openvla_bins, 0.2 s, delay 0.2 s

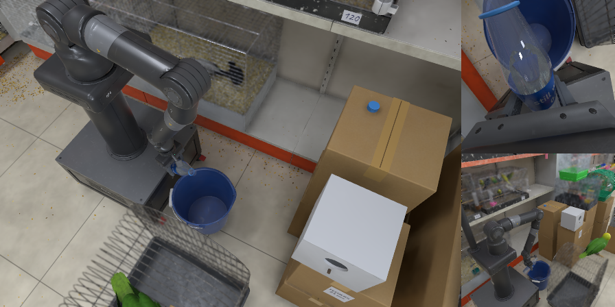R -226 58 1342, 15 57 81, -60 70 -38, 58. Camera 1579, -2 -50 -86

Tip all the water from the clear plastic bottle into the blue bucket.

117 126 141 143 110 138 119
